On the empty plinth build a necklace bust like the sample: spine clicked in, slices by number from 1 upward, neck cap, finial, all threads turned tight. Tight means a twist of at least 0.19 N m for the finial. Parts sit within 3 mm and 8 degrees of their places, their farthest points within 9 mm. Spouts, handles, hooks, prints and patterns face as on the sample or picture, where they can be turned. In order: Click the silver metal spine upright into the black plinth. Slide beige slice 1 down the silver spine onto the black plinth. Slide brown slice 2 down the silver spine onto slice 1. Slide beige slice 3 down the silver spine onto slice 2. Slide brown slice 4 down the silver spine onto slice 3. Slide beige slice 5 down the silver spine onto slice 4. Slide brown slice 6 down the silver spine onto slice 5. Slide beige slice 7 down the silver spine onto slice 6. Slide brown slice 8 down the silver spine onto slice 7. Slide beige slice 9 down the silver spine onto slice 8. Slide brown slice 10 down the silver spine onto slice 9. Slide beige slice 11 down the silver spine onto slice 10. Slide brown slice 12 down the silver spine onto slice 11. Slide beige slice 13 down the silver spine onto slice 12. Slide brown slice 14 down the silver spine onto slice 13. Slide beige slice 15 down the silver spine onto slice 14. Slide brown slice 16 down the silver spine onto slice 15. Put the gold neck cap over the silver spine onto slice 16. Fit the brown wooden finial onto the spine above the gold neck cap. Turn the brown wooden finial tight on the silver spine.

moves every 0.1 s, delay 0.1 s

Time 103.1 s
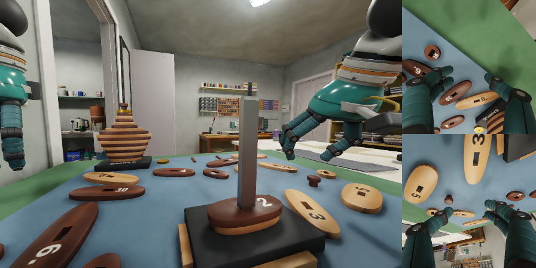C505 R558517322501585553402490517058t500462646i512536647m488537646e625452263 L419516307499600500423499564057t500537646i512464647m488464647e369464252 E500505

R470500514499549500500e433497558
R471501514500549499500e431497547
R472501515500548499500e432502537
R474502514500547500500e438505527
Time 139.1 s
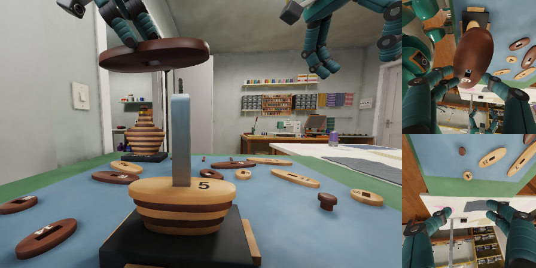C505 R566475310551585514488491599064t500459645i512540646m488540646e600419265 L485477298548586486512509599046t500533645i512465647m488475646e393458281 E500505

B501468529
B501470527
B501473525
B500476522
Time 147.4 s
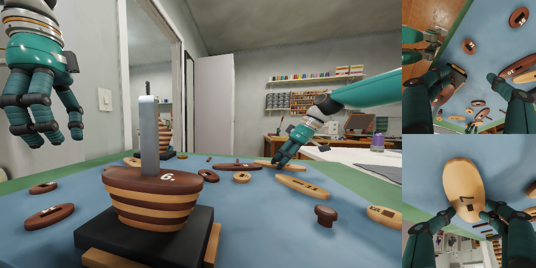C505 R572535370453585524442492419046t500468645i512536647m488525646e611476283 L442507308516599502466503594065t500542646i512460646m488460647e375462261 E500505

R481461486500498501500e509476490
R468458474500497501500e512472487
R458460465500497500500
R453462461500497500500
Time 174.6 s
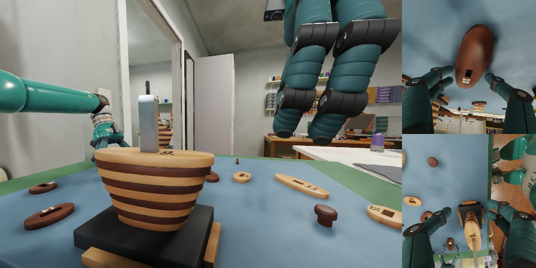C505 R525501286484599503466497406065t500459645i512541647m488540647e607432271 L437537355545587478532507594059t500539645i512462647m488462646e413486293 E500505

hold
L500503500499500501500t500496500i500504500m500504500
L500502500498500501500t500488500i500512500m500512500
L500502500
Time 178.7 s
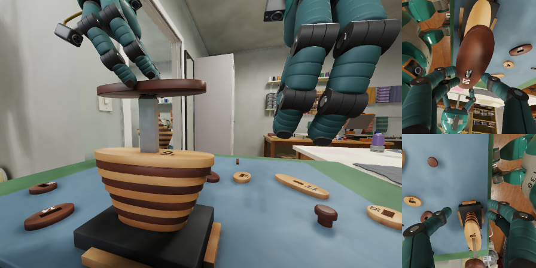C505 R525501286483599503466497406065t500459645i512541647m488540647e607432271 L483488298548587487510509599042t500531645i512469647m488476646e392469282 E500505

L500527500
L500533500
L500535500
L500527500
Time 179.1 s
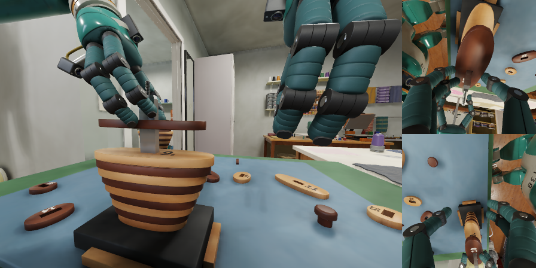C505 R525501286483599503466497406065t500459645i512541647m488540647e607432271 L483501298548587487510510599042t500531645i512469647m488476646e390475281 E500505

L500518500t500496499i500507498
L500508500t500499500i500503500
L500503500t500501500i500499500m500499500
Lt500502500i500498500m500498500
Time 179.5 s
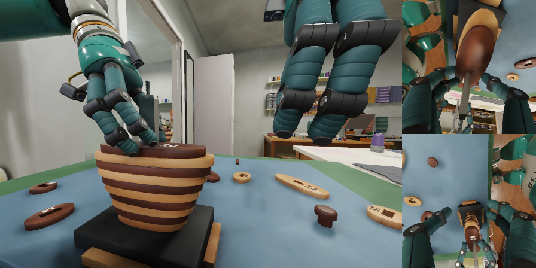C505 R525501286484599503466497406065t500459645i512541647m488540647e607432271 L483507298548587487510509599043t500532645i512468647m488476646e389479279 E500505

Lt500503500i500497500m500496500
Lt500504500i500496500m500495500
Lt500506500i500495500m500489501
Li500497500
Lt500503500m500492500
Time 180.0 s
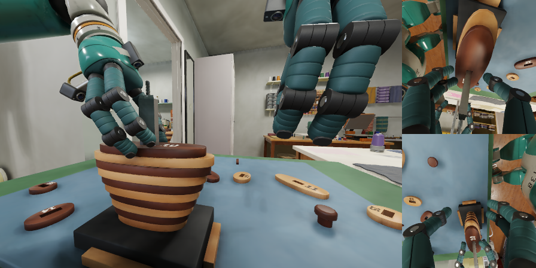C505 R525501286484599503466497406065t500459645i512541647m488540647e607432271 L483507298548587487510509599052t500536645i512464647m488470646e389479279 E500505

Lm500496500
hold
hold
R508504510500505499500t500501500i500499500m500499500 L488492504
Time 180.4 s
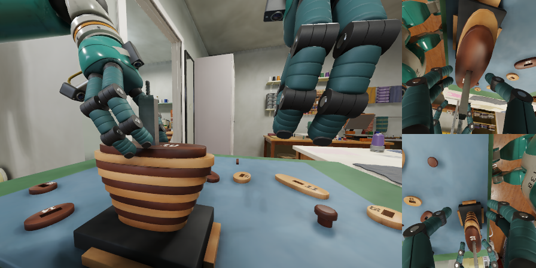C505 R525501286484599503466497406065t500459645i512541647m488540647e607432271 L483507298548587487510509599059t500539645i512463647m488463646e389479279 E500505

R517509521499511498500t500505500i500496500m500496500 L475484507
R526515532499517497500t500501500i500499500m500499500 L465480510500497502500
R533519540499520496500t500504500i500496500m500496500 L458480511501493505500
R537521545498523496500t500501500i500498500m500498500e509511499 L448483512502485513500
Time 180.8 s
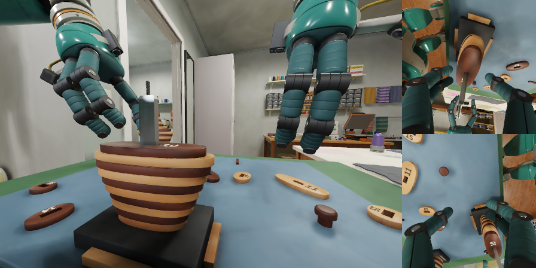C505 R533505296487599505449498414060t500461645i512539647m488538647e610435271 L472501302547588489507509599059t500539645i512463647m488463646e384476275 E500505

R538521547497524496500t500503500i500497500m500497500 L442489513502478520500
R538521547497524496500t500500501i500499500m500499500 L448493511501477520500
R539522548497524496500 L460496509500481517500
R537523546498523496500t500499500m500501500e497512510 L474498507499488512500
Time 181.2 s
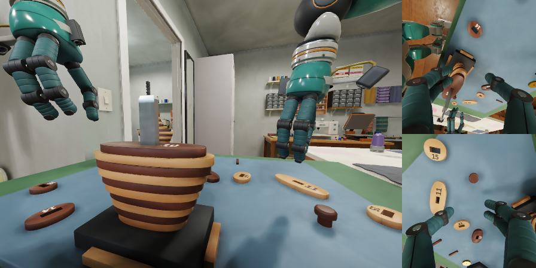C505 R550514316494600503423497437056t500463646i512536647m488536647e613441272 L449496307525597501475505597059t500539645i512463647m488463646e377466266 E500505

R534524542498522497500e493510512 L484499504499492507500
R525525531498516498500 L493499502500496503500
R516525519499510498500
R507517509500505499500 L500500500
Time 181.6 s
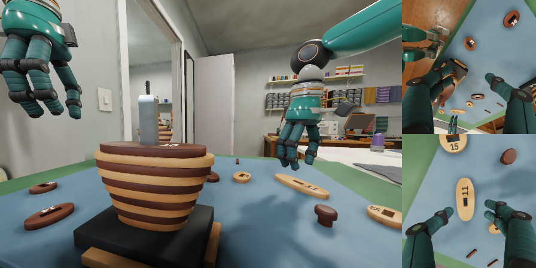C505 R562525331498600500408498461057t500462645i512536647m488536647e610446277 L442496308516599502465503594059t500539645i512463647m488463646e377463264 E500505

R502508503
hold
hold
hold
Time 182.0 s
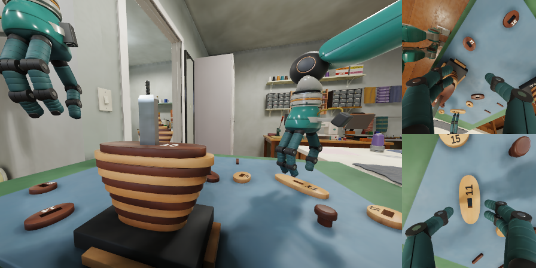C505 R564528333499600500407499463057t500462645i512536647m488536647e610448278 L442496308516599503465503594059t500539645i512463647m488463646e377463265 E500505

hold
R500507499500500499500
R499514498501499499500
R499516498501499499500
R499514499
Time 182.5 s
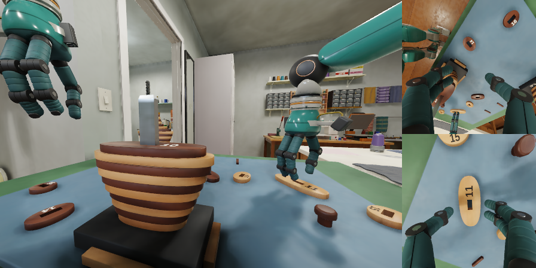C505 R564531333500600500407500463057t500462645i512536647m488536647e610449279 L442496308516599503465503594059t500539645i512463647m488463646e377463265 E500505

R500513499
R500510499
R500506500
hold
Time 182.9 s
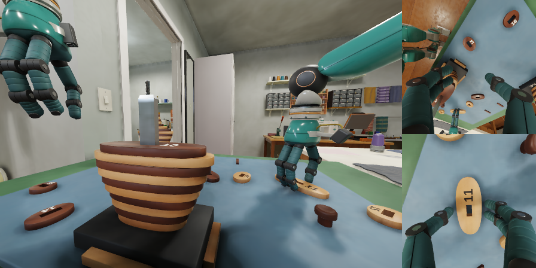C505 R563536332500600501407501463057t500462645i512536647m488536647e609452280 L442496308516599503466503594059t500539645i512463647m488463646e377463264 E500505

hold
hold
Rt500508500i500492500m500492500
R501501500500500501500t500512500i500488500m500488500
Rt500512500m500488500
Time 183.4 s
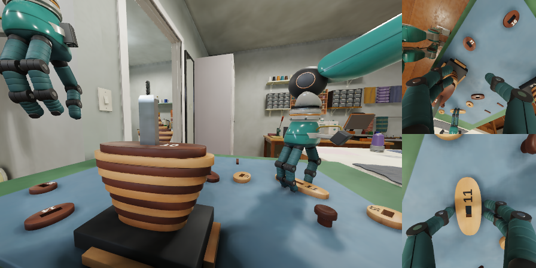C505 R563537332500600501407500462051t500466645i512534647m488533647e609452280 L442496308516599503466503594059t500539645i512463647m488463646e377463265 E500505

Rt500502500i500499500m500499500
Rt500506498i500498499m500496498
Rt500511496i500494498m500492497
Rt500512496i500492498m500490497
Rt500513497i500490498m500489498
hold
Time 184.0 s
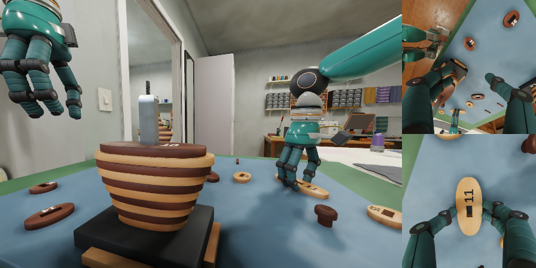C505 R563537332499600501407500462043t500470645i512531646m488530646e610452280 L442496308516599502466503594059t500539645i512463647m488463646e377463265 E500505

R501498500
R500495500
R499483500e499490497
R496472499500499500500
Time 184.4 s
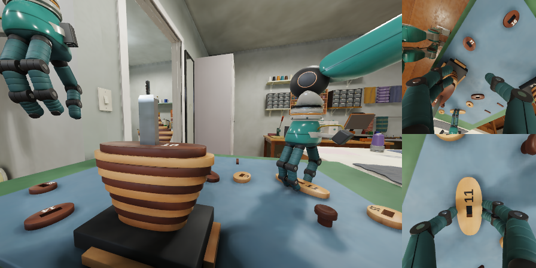C505 R563536332499600501407500462043t500470645i512530646m488530646e610452279 L442496308516599502466503594059t500539645i512463647m488463646e377463264 E500505

R485461494500495500500
R472457488499490500500
R461454483500486500500e486479501
R456456480500484500500e480476503
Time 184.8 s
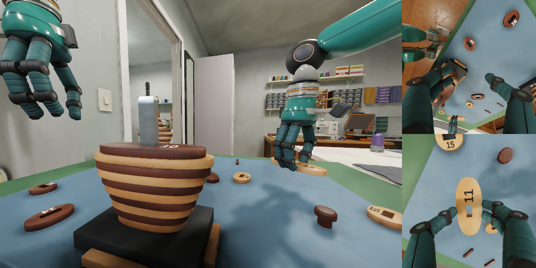C505 R557521329499600501410499456043t500470645i512530646m488530646e608446278 L442496308516599502465503594059t500539645i512463647m488463646e377463264 E500505

R453457479500483500500
R453457479499483500500
R453458479499483500500
R453457479500483500500e469479505
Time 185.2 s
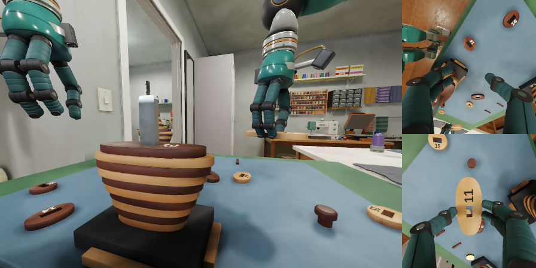C505 R538502320499600500424500435043t500470645i512530646m488530646e600436279 L442496308516599502466503594059t500539645i512463647m488463646e377463265 E500505

R452457479500483500500e467478503
R452458479500483500500e464480503
R450463478499483500500e460482503
R447468477499482500500e457485503
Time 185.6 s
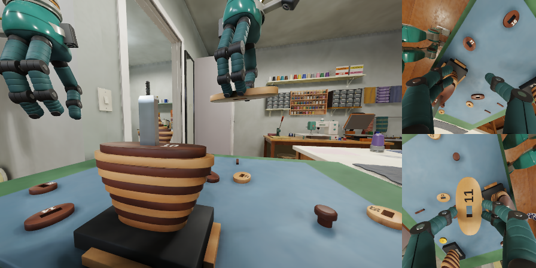C505 R517484311500600500443500418043t500470645i512530646m488530646e586427281 L442496308516599502466503594059t500539645i512463647m488463646e377463265 E500505

R444480475500482501500e455489503
R445494475500484501500e455495504
R456507480500487500500e463500504
R470515486500491500500
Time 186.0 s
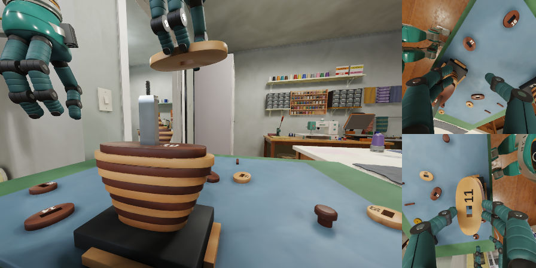C505 R494475301500600499466499406043t500470645i512530646m488530646e566422282 L442496308516599502466503594059t500539645i512463647m488463646e377463265 E500505

R485514493
R496507498
hold
hold
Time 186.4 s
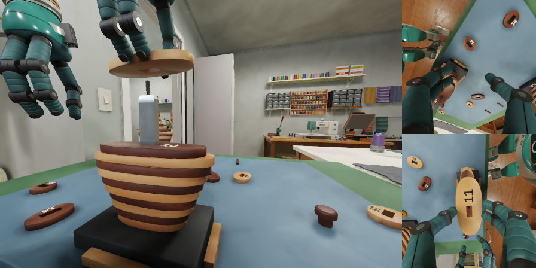C505 R486480297500600500474500404043t500470645i512530646m488530646e559424283 L442496308516599502466503594059t500539645i512463647m488463646e377463264 E500505

hold
R498505501500497501500
R496510501500496502500
R497516500500497501500
